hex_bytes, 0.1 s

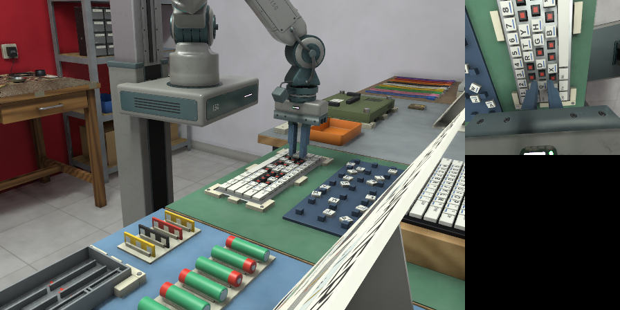R 155 293 862, 0 100 1, -81 0 58, 16. Base. Camera 324, 0 33 94, 100 -1 0

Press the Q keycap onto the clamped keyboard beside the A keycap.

800800800800800800ECC800800800
